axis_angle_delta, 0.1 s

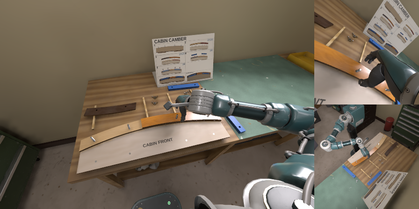R 449 -214 84, 0 -1 -100, 99 -13 1, 64, tips 14 6 124, 24 85 125, 6 85 125, -10 41 58, -22 41 52. Base. Head -13 50. Camera 128 -22 569, 63 -14 -76, -23 -97 0

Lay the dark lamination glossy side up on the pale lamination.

position: -0.1 0.1 0.2; rotation: 0.16 0.83 0.53 0.1; gripper: 6.8; thumb: 0.0 -0.2 0.0; index: 0.0 0.3 0.0; middle: 0.0 0.3 0.0; ring: 0.0 -0.1 0.6; little: 0.1 -0.1 0.5
base: 0.0 0.0 0.0
